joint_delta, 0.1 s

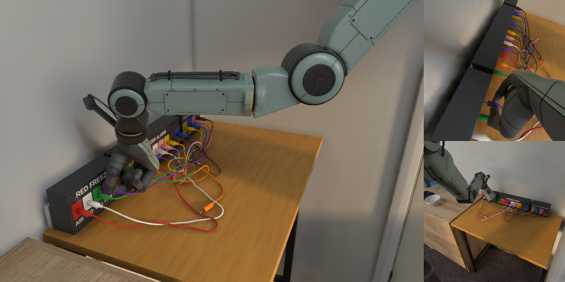R joints -31 32 59 -15 -86 131, 659 292 43, 27 44 -86, -2 -89 -46, 0, tips 21 44 129, 25 68 131, 8 54 76, -13 52 68. Torso joints 740. Camera 131 798 494, 44 -80 -41, -88 -48 0

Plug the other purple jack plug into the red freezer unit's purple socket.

R502506489500505500500t504520488i504480487m500500501r500500501
